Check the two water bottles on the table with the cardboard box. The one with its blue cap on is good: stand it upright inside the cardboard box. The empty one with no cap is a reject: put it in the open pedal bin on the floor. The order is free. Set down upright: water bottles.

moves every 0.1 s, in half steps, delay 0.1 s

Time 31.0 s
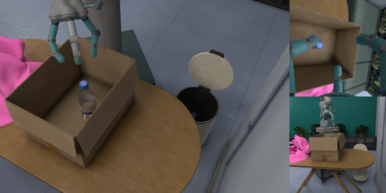C553 R455654406516580442427470438096t500442679i550528679m450529679e458540535

hold
hold
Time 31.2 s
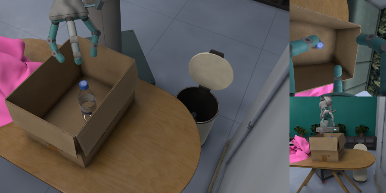C553 R455654406516580442427470438096t500442679i550528679m450529679e458540535

hold
hold
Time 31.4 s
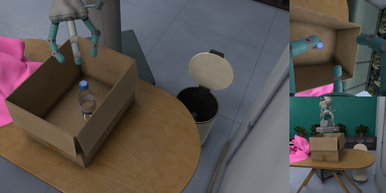C553 R455654406516580442427470438096t500442679i550528679m450529679e458540535

hold
hold
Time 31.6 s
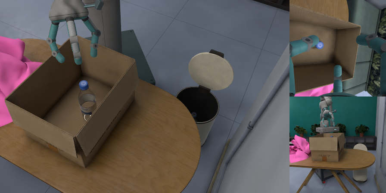C553 R455654406516580442427470438096t500442679i550528679m450529679e458540535

hold
hold
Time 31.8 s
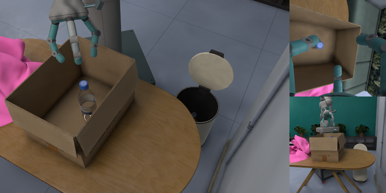C553 R455654406516580442427470438096t500442679i550528679m450529679e458540535

done
